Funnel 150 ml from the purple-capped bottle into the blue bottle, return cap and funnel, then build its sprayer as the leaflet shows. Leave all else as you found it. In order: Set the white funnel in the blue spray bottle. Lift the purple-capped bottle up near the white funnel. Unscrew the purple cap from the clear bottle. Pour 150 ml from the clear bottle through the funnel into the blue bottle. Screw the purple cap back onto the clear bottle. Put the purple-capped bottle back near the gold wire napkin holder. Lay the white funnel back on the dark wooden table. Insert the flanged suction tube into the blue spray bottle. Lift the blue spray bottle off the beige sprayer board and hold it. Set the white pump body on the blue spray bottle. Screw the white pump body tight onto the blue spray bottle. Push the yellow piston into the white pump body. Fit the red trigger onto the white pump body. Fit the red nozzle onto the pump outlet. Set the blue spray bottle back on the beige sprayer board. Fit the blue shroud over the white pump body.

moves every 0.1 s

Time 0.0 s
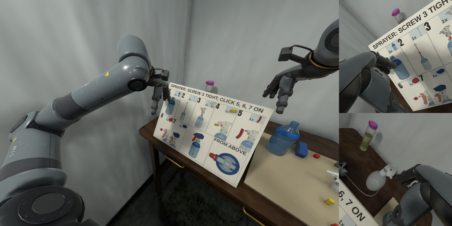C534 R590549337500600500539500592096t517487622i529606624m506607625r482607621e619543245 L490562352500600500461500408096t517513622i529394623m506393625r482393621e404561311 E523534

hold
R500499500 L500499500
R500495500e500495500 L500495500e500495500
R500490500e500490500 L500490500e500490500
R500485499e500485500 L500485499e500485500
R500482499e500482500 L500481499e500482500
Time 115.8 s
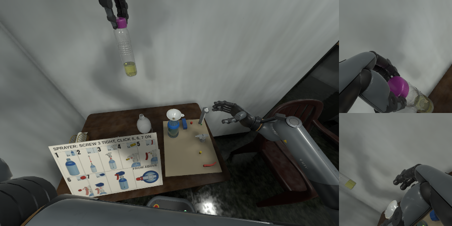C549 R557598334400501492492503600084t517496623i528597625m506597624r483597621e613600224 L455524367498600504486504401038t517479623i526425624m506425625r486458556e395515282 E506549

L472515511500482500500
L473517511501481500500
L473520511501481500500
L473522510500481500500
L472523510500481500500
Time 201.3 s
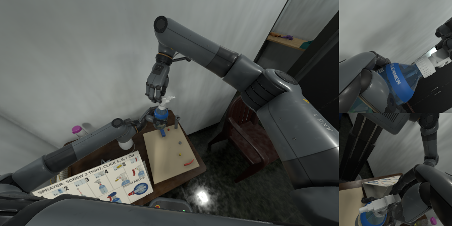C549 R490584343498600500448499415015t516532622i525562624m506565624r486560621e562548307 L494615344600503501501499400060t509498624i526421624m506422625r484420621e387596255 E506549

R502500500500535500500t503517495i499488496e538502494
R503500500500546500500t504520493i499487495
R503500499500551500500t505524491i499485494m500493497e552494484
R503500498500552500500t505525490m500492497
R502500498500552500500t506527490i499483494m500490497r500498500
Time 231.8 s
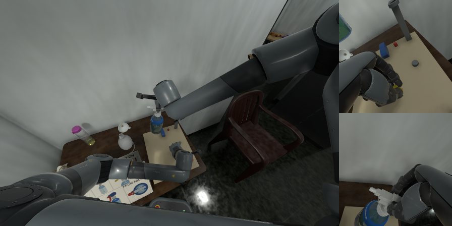C549 R485608350478597503508499600011t517532623i525560625m506561624r487555621e567515297 L513681320516599505550496413001t517462623i524444624m506443624r487458557e433616279 E506549

R498513503501499505500 L471473493504492484500
R500504501t504524491i499485494m500489495r499501501 L467471497504491484500
Rt503520493i499487495m500490496r499501501 L462468501503491485500e449485484
Rr499501501 L459466504501492486500e449479484
Rr499500500 L464472506497492486500e457478485
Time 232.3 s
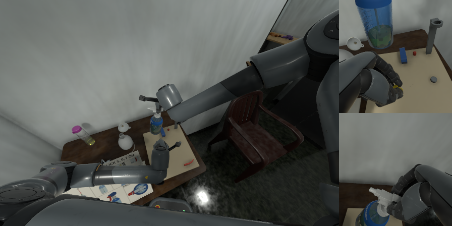C549 R485611351475597504508498600012t517532623i525560625m506561624r487556622e569519299 L495665320541590513560484422001t517462623i524444624m506443624r486458556e407610270 E506549

L473480506493492487500
L478483507490492488500
L480484507489492488500
L480484507489492488500
L479484507489493488500e478476494
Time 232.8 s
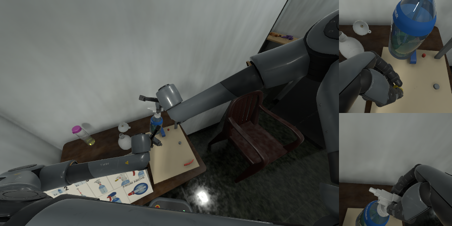C549 R485611351475597504508498600012t517532623i525560625m506561624r487555621e569519299 L484655324560580505564456437001t517462623i524444624m506443624r486458556e392600264 E506549

L479484507488494488500
L479484508488494488500
L479484509487494488500
L479483509487494488500
L479482509487495488500
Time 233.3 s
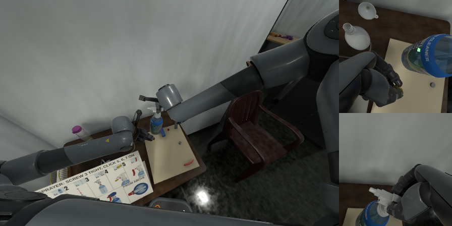C549 R485611351475597504508498600012t517532623i525560625m506561624r487555621e569519299 L473646328577564496557429458001t517462623i524444624m506443624r486458556e382585261 E506549

L478483509487495489500
L478483510486495489500
L479483510485495489500
L480482511485496490500
L481483511485496490500
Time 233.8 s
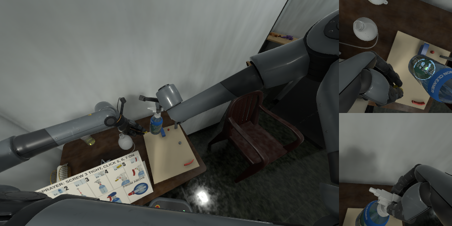C549 R485611351475597504508498600012t517532623i525560625m506561624r487555621e569519299 L462636334589545490543411483001t517462623i524444624m506443624r486458556e378573261 E506549

L481483511485496490500
Rt504520493r499500500 L482483511485496491500e501494508
L483483511484496492500
L484483511483496492500
L486484511483497492500
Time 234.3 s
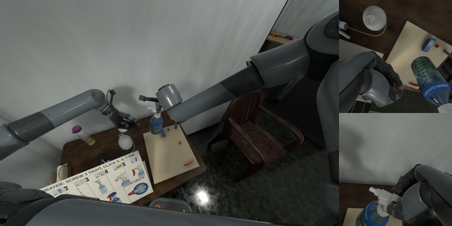C549 R485611351475597504508498600012t517532624i525560625m506561624r487555621e569519299 L452627340596526487528405514001t517462623i524444624m506443624r486458556e379571265 E506549

L487484511484497493500
L488485510483496494500
L490485509483496495500
L492486509483496496500
L494486509483496496500
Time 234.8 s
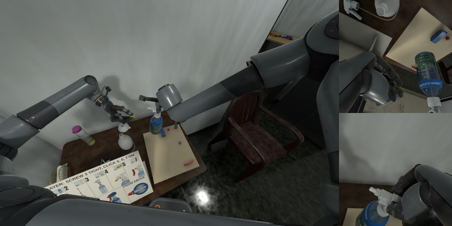C549 R485611351475597504508498600012t517532624i525560625m506561624r487555621e569519299 L447618345599513489516412545001t517462623i524444624m506443624r486458556e383574273 E506549

L497488509483496497500
L499489508482495498500
L502490507482494499500
L504490506483494499500
L506491505483494500500
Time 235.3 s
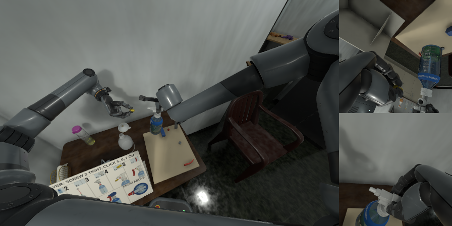C549 R485611351475597504508498600012t517532624i525560625m506561624r487555621e569519299 L447612350600507496507431572001t517462623i524444624m506443624r486458556e388575281 E506549

L509492505483494501500
L516493505487497504500
L523494505491501509500
L525495503494503510500
L522497502497504509500
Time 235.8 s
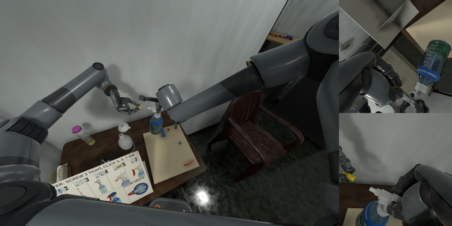C549 R485611351475597504508498600012t517532624i525560625m506561624r487555621e569519299 L457609352598518495514448584001t517462623i524444624m506443624r486458556e393574288 E506549

L513498500499503505500
L505499500500501502500
hold
L499500499500500500500
hold
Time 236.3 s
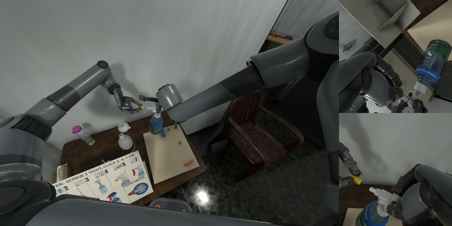C549 R485611351475597504508498600012t517532624i525560625m506561624r487555621e569519299 L459609352597522493517449584001t517462623i524444624m506443624r486458556e395574291 E506549

hold
L501499500
hold
hold
L502501498500500499500
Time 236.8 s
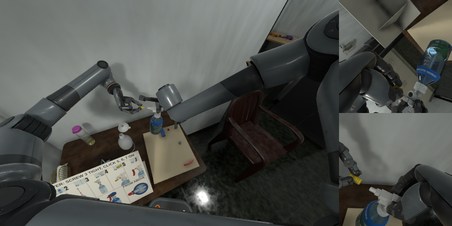C549 R485611351475597504508498600012t517532624i525560625m506561624r487555621e569519299 L459609352597522493517449584001t517462623i524444624m506443624r486458556e395574291 E506549

L505503496500500498500
L508505495500500497500
L509506494500500496500
L511505496
L513503499
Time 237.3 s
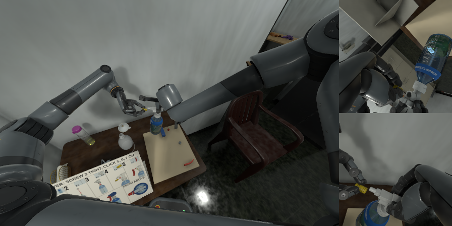C549 R485611351475597504508498600012t517532624i525560625m506561624r487555621e569519299 L464612350598517493514448584001t517462623i524444624m506443624r486458556e395576290 E506549

L514503500
L514502500
L511501500
L508501500
hold
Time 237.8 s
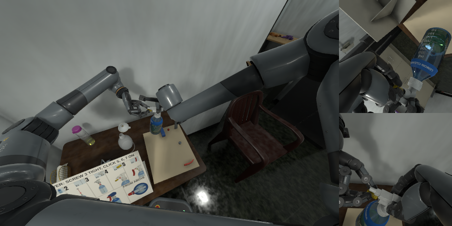C549 R485611351475597504508498600012t517532624i525560625m506561624r487555621e569519299 L470613350598517493515448584001t517462623i524444624m506443624r486458556e397578291 E506549

L501500500
hold
hold
L501500500
L503501500
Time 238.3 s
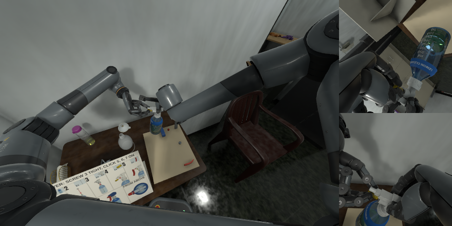C549 R485611351475597504508498600012t517532624i525560625m506561624r487555621e569519299 L470613351598517493514448584001t517462623i524444624m506443624r486458556e397578291 E506549

L505501500
L507501500
L508501500
L508501500t500489496m500507496r500499500
L506501500
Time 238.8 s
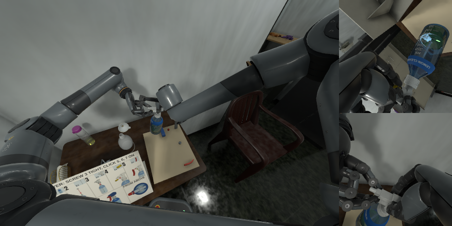C549 R485611351475597504508498600012t517532624i525560625m506561624r487555621e569519299 L474614351598517493515448584001t517462623i524444624m506444624r486457556e399579292 E506549

Rt504522492i499486495r499500500 L505501499
Rt504525490i499485494m500489495r499499500 L504500499
Rt505528489i499483493m500488495r499499500
Rt505529488i499482493r499499500
Rr499500500
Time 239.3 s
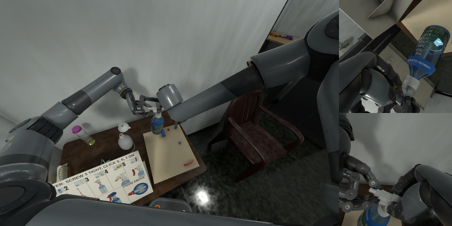C549 R485611351475597504508498600012t517532623i525560625m506561624r487555621e569519299 L474614351598517493515448584001t517462623i524444624m506444624r486457556e399579292 E506549

Rr499500500 Lt501491498i500504499m500505498
Lt500497499i500501499m500502499
Lt500501500i500499500m500499500
Lt500501500i500499500m500499500
Lt500502500i500498500m500498500
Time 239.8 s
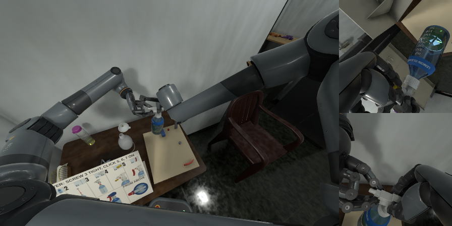C549 R485611351475597504508498600012t516532623i525560625m506561624r487555621e569519299 L474614351598517493515448584004t517464624i524443624m506442624r486457556e399579292 E506549

Lt500502500i500497500m500498500
Lt500507500i501493501m500494500r500501502
Lt500507500i501491501m500492500r500501505
Li501490501m500491500r500501505
Li500497500m500491502r500501505
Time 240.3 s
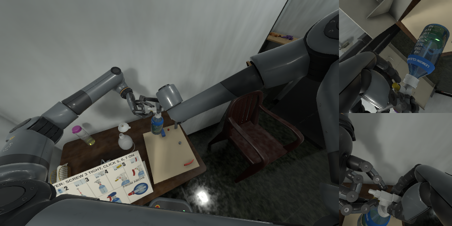C549 R485611351475597504508498600011t516532623i525559625m506561624r487555622e569519299 L475614351598517493515448584020t517471624i525433625m506435623r487458561e399579293 E506549

Rt507529488r499499499 L498499500r500501505
Rt506526490i499484494m500489495r499499500 L486497499i500502500m500500501r500501504
Rt505520493i499488495m500490496r499499500 L475496498m500503500r500501504
Rm500491496r499500500 L480497498m500504500
Ri499487495r499501500
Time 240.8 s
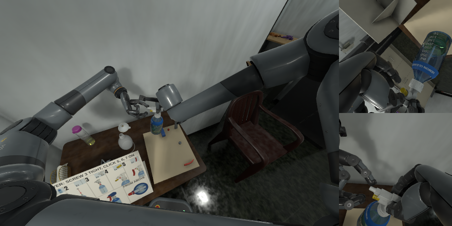C549 R485610351475597504508498600012t518532624i525560625m506561624r487554621e569519299 L468613350598517494514448584020t517472624i525435625m506434625r487460567e397577291 E506549

Rr499502500
Rr499500500
hold
Rt500520493m500492497r500497499
hold
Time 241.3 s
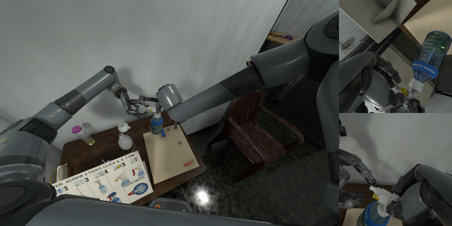C549 R485611351475597504508498600012t518532624i525560625m506561624r487554621e569519299 L468613350598517493514448584020t517472624i525435625m506435625r487460567e396577291 E506549

hold
hold
hold
hold
Lt500499500i500502500m500502500
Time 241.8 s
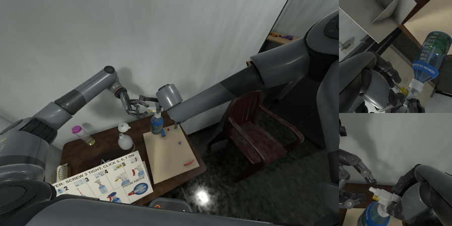C549 R485611351475597504508498600012t517532624i525560625m506561624r487554621e569519299 L468613350598517493514448584020t517472624i525435625m506435625r487460567e396577291 E506549

Lt500495500i500505500m500505500
Lm500506500
Lt500495500i500505500m500506500
Lt500496500i500505500m500506500
Lt500496500i500505500m500506500
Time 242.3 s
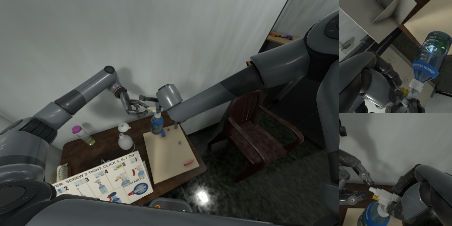C549 R485611351475597504508498600012t517532624i525560625m506561624r487554621e569519299 L468613350598517493514448584006t517465624i524442625m506443625r487460567e396577291 E506549

Lt500496500i499505500m500506500
Lt500495500i499506500m500505500
Lt500495500
Lt500495500
Lt500496499i500504499m500503499r500500499
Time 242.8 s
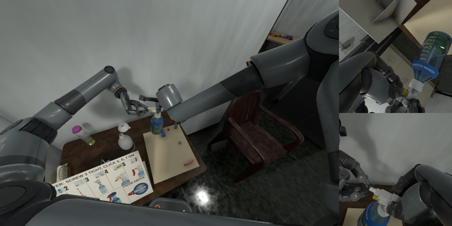C549 R485611351475597504508498600012t517532624i525560625m506561624r487554621e569519299 L468613350598517493514448584000t517460624i524447625m506449625r487460567e396577291 E506549

Lt501491497i500506498m500504498r500500497
Lt500496498i500504498m500502498
Lt500497499i500502499m500501499r500500497
Li500502499
L500500500t501496499i500503499r500499498
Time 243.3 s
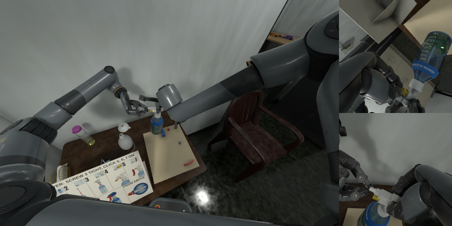C549 R485611351475597504508498600012t517532624i525560625m506561624r487554621e569519299 L468613350598517493514448584000t517459623i524448625m506450624r487460563e396577291 E506549

L501502501
L504503501
L507503500r500500499
L509502500m500503499
L509501500m500501499
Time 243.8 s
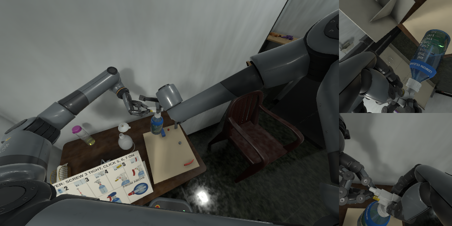C549 R485611351475597504508498600012t517532624i525560625m506561624r487554621e569519299 L471614351598517493515448584000t517459623i524448625m506450624r487459561e398578291 E506549

Lm500503499
L495499499i500504499
L486498499m500503500
L483498499i500503499m500500499
L487498499t500497499m500500499
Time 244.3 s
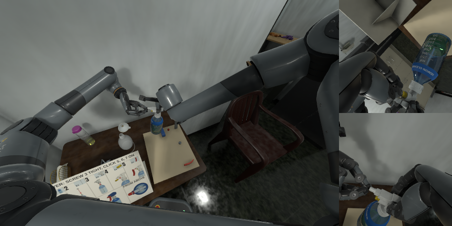C549 R485611351475597504508498600012t517532624i525560625m506561624r487554621e569519299 L466613351598517493514448584000t517459624i524448625m506450624r487459561e397578291 E506549

Li500502499r500500501
L499499500t500496499i500503499
hold
Lt501496499r500500499
L497499499t501498499i500502499m500501500r500500499
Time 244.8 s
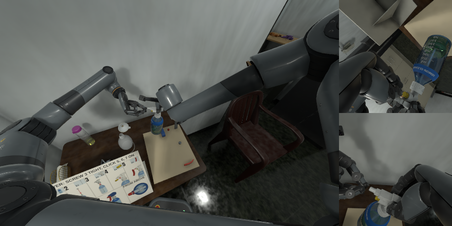C549 R485611351475597504508498600012t517532624i525560625m506561624r487554621e569519299 L465613351598517493515448584000t517459624i524448625m506450624r487459562e396577290 E506549

L488498499501500500500t500505500i500495500m500493501r500501501
L485497494503499498500t500514500i501487500m500485501r500501504
L492498485509498494500t500518500i502484500m500481500r500501505
L501499478514497492500i501487500m500485500
L506500476516496491500i501491500
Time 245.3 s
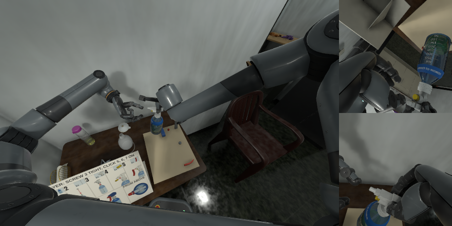C549 R485611351475597504508498600012t517532624i525560625m506561624r487554621e569519298 L462612344600509499506435576028t517476623i525432625m506431624r487460566e389576281 E506549

L509501477517497492500
L511503479518498493500
L512504481518498494500e486494474
L511506482518499495500e488493476
L511507483518500496500
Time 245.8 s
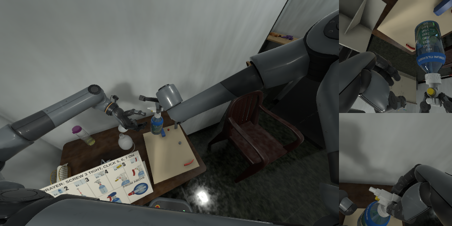C549 R485611351475597504508498600012t517532624i525560625m506561624r487554621e569519299 L468614334600497503496413550032t517478623i526429625m506429625r487460566e380574266 E506549

L511508483518500497500
L512509484519500498500
L512510485519501499500
L513511486519502500500
L513512487518503501500
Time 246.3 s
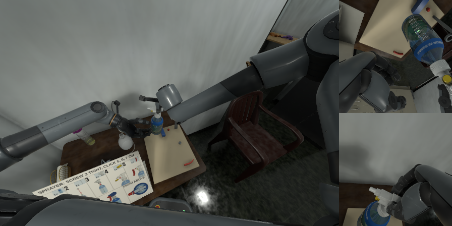C549 R485611351475597504508498600012t517532624i525560625m506561624r487554621e569519299 L475619326600494499494402516032t517478623i526429625m506429625r487460566e377574257 E506549

L513513488518504502500
L513513489518505503500
L513514490518506504500
L513515491517507505500
L513515492516507505500
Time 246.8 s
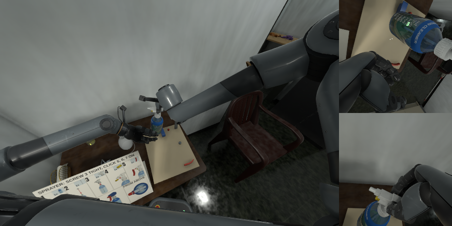C549 R485611351475597504508498600012t517532624i525560625m506561624r487554621e569519299 L482627320599503487501401483032t517478623i526429625m506429625r487460566e377576255 E506549

L513515493515508505500
L514516493515509506500
L514516494515510506500
L514516495514511506500
L513517496513511507500
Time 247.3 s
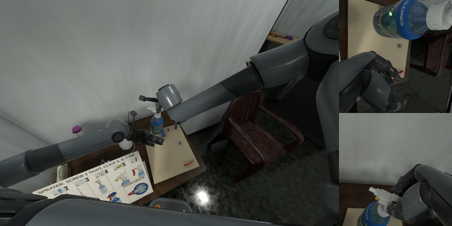C549 R485611351475597504508498600012t517532624i525560625m506561624r487554621e569519299 L489637317594519471505410457032t517478623i526429625m506429625r487460566e380582258 E506549

L513516497513512507500
L514516497512513507500
L514516497511513506500
L513516498511514506500
L513515498511515506500
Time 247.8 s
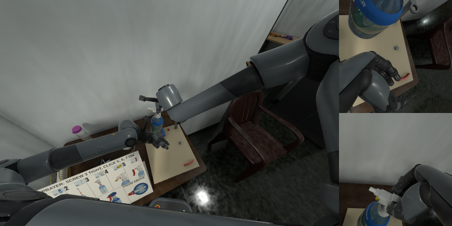C549 R485611351475597504508498600012t517532624i525560625m506561624r487554621e569519299 L496646315581538454501422437032t517478623i526429625m506429625r487460566e386590264 E506549

L513515499510515506500
L513515499509515505500
L513515499509515505500
L513514499509516505500
L513513499509516505500
